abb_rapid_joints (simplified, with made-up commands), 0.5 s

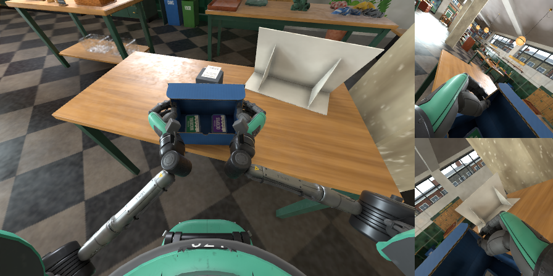R joints 35 38 -66 126 -49 -95 161, 500 -118 951, 96 26 -13, 28 -95 11, 0, tips 17 38 124, 21 52 126, 2 50 125, -12 47 120, -28 49 109. L joints 8 21 -41 126 -65 -73 149, 503 120 950, 96 -26 -12, -28 -96 -11, 0, tips 16 -40 124, 20 -54 125, 4 -52 125, -12 -47 120, -28 -50 109. Torso joints 223. Base. Head 0 46. Camera 141 0 1263, 58 0 -81, 0 -100 0
T_ROB_R: MoveAbsJ [34.5,38.0,-66.1,126.2,-49.2,-94.7,161.4], v10, fine, tool0;
T_ROB_R: g_MoveTo 0.0;
T_ROB_R: Set_thumb [16.8,38.2,123.6];
T_ROB_R: Set_index [20.9,52.2,125.6];
T_ROB_R: Set_middle [2.5,49.7,125.1];
T_ROB_R: Set_ring [-11.8,46.7,120.4];
T_ROB_R: Set_little [-27.8,48.7,109.5];
T_ROB_L: MoveAbsJ [8.4,21.0,-41.2,125.5,-64.5,-72.5,148.7], v10, fine, tool0;
T_ROB_L: g_MoveTo 0.0;
T_ROB_L: Set_thumb [16.4,-40.1,123.9];
T_ROB_L: Set_index [19.9,-53.6,124.9];
T_ROB_L: Set_middle [4.2,-51.8,124.9];
T_ROB_L: Set_ring [-12.0,-47.0,119.8];
T_ROB_L: Set_little [-27.8,-50.0,109.2];
Set_torso [222.9];
Set_base [0.0,0.0,0.0];
Set_head [-0.1,45.9];

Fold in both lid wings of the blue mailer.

T_ROB_R: MoveAbsJ [30.8,37.6,-67.2,122.8,-56.3,-92.2,166.0], v40, fine, tool0;
T_ROB_R: Set_thumb [16.8,65.3,111.4];
T_ROB_R: Set_index [19.0,34.3,117.9];
T_ROB_R: Set_middle [5.2,38.3,118.6];
T_ROB_R: Set_ring [-11.3,45.0,119.5];
T_ROB_L: MoveAbsJ [6.5,22.8,-43.0,122.2,-71.3,-70.6,157.2], v40, fine, tool0;
T_ROB_L: Set_thumb [16.3,-66.2,110.8];
T_ROB_L: Set_index [19.6,-38.8,118.4];
T_ROB_L: Set_middle [4.7,-43.1,120.2];
T_ROB_L: Set_ring [-11.9,-46.8,119.8];
T_ROB_L: Set_little [-27.9,-50.0,109.2];
Set_base [0.1,0.0,0.0];
